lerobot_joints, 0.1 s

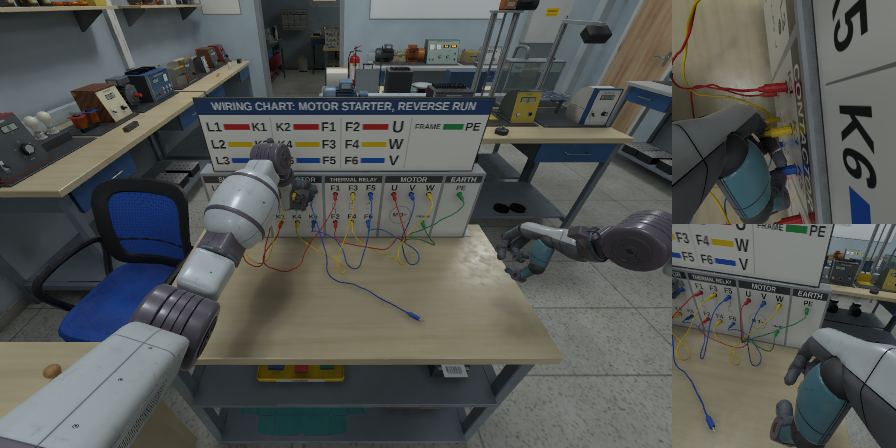R joints 107 83 -108 111 -102 31 -134, 638 -404 1019, 4 42 -90, 100 -8 0, 13, tips 24 35 133, 26 82 136, 9 54 92. L joints 69 9 -23 60 34 -83 132, 973 79 996, 50 -72 -48, 6 -52 85, 0, tips 19 -45 133, 27 -69 137, 9 -56 79. Torso joints 530. Base. Head 0 38. Camera 159 0 1519, 79 0 -61, 0 -100 0
{"right_j1.pos": 106.7, "right_j2.pos": 82.9, "right_j3.pos": -108.2, "right_j4.pos": 111.2, "right_j5.pos": -102.1, "right_j6.pos": 30.7, "right_j7.pos": -133.6, "right_grip.pos": 11, "right_thumb_x.pos": 23.8, "right_thumb_y.pos": 34.8, "right_thumb_z.pos": 133.1, "right_index_x.pos": 25.7, "right_index_y.pos": 81.7, "right_index_z.pos": 135.7, "right_middle_x.pos": 8.8, "right_middle_y.pos": 54.4, "right_middle_z.pos": 92.4, "left_j1.pos": 68.9, "left_j2.pos": 8.8, "left_j3.pos": -23.1, "left_j4.pos": 59.8, "left_j5.pos": 33.9, "left_j6.pos": -83.3, "left_j7.pos": 132.0, "left_grip.pos": 0, "left_thumb_x.pos": 18.8, "left_thumb_y.pos": -44.7, "left_thumb_z.pos": 132.8, "left_index_x.pos": 27.0, "left_index_y.pos": -69.1, "left_index_z.pos": 137.4, "left_middle_x.pos": 9.0, "left_middle_y.pos": -56.2, "left_middle_z.pos": 78.7, "t1.pos": 529.9, "forward.pos": 0.0, "left.pos": 0.0, "turn_left.pos": 0.0, "pan.pos": 0.0, "tilt.pos": 38.0}

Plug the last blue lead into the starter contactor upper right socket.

{"right_j1.pos": 106.5, "right_j2.pos": 82.7, "right_j3.pos": -108.3, "right_j4.pos": 111.0, "right_j5.pos": -102.1, "right_j6.pos": 30.6, "right_j7.pos": -133.7, "right_grip.pos": 11, "right_thumb_x.pos": 23.7, "right_thumb_y.pos": 34.8, "right_thumb_z.pos": 133.1, "right_index_x.pos": 26.1, "right_index_y.pos": 81.7, "right_index_z.pos": 135.9, "right_middle_x.pos": 8.8, "right_middle_y.pos": 54.1, "right_middle_z.pos": 92.2, "left_j1.pos": 68.6, "left_j2.pos": 8.8, "left_j3.pos": -23.0, "left_j4.pos": 60.1, "left_j5.pos": 33.8, "left_j6.pos": -83.2, "left_j7.pos": 131.9, "left_grip.pos": 0, "left_thumb_x.pos": 27.4, "left_thumb_y.pos": -66.8, "left_thumb_z.pos": 120.5, "left_index_x.pos": 32.1, "left_index_y.pos": -45.4, "left_index_z.pos": 120.8, "left_middle_x.pos": 9.1, "left_middle_y.pos": -56.2, "left_middle_z.pos": 78.8, "t1.pos": 530.3, "forward.pos": 0.5, "left.pos": 0.0, "turn_left.pos": 0.0, "pan.pos": 0.0, "tilt.pos": 38.0}
